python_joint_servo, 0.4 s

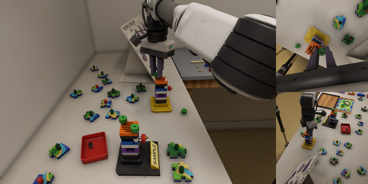R joints -10 112 83 92 68 95 -126, 644 -331 129, 1 -1 -100, 66 -75 1, 18. Torso joints 547. Base. Camera 740 219 386, -4 -86 -51, -100 8 -5
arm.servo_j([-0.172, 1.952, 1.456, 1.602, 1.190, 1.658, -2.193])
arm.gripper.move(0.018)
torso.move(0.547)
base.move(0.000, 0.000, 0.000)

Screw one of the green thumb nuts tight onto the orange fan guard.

arm.servo_j([-0.157, 1.868, 1.381, 1.595, 1.265, 1.737, -1.245])
arm.gripper.move(0.000)
